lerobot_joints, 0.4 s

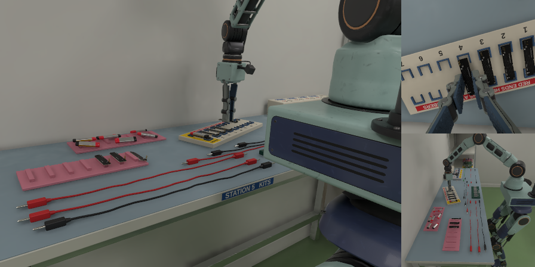R joints 24 53 5 78 -5 49 -36, 588 -207 58, 0 1 -100, -32 95 0, 16. Torso joints 398. Base. Camera -188 500 284, 77 -58 -27, -60 -80 4
{"j1.pos": 23.7, "j2.pos": 53.2, "j3.pos": 5.1, "j4.pos": 78.0, "j5.pos": -4.8, "j6.pos": 49.0, "j7.pos": -36.1, "grip.pos": 12, "t1.pos": 398.5, "forward.pos": 0.0, "left.pos": 0.0, "turn_left.pos": 0.0}

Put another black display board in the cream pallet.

{"j1.pos": 23.6, "j2.pos": 54.6, "j3.pos": 5.0, "j4.pos": 78.1, "j5.pos": -4.9, "j6.pos": 47.5, "j7.pos": -36.0, "grip.pos": 8, "t1.pos": 398.5, "forward.pos": -0.1, "left.pos": 0.0, "turn_left.pos": 0.0}
